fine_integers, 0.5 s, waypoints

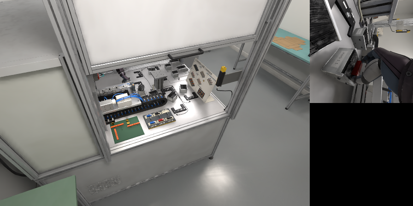R 391 -742 78, 3 -67 -74, 100 1 3, 29, tips 13 10 105, 13 67 105, 5 37 62, -8 34 55, -18 33 49. Base. Camera 1047 -2127 1252, -17 70 -69, 97 23 0
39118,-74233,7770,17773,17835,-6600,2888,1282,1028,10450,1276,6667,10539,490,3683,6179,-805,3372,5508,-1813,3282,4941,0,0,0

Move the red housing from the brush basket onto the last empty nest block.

37912,-73495,11270,17823,17893,-6549,1007,1389,2823,10220,1383,4937,10227,492,3686,5606,-798,3366,5068,-1667,3285,4639,-8,-62,-5
